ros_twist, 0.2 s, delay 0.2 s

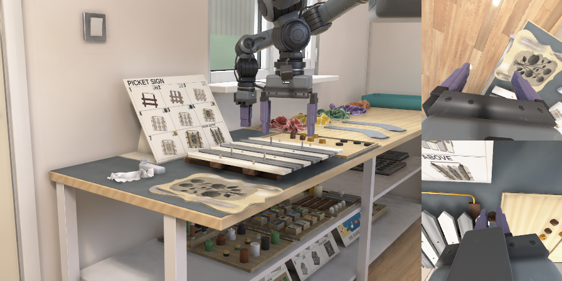R 488 -365 89, 1 -1 -100, -20 -98 0, 21. L 278 306 182, 0 0 -100, 98 -18 0, 94. Base. Camera 195 1368 354, 24 -95 -19, -97 -24 0

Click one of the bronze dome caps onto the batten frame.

right_twist: {linear: {x: -0.058, y: 0.276, z: 0.036}, angular: {x: 0.00, y: -0.02, z: 0.54}}
right_gripper: {position: 0.009}
left_twist: {linear: {x: 0.000, y: 0.000, z: 0.000}, angular: {x: 0.00, y: 0.00, z: 0.00}}
left_gripper: {position: 0.094}
cmd_vel: {linear: {x: 0.000, y: 0.000}, angular: {z: 0.00}}
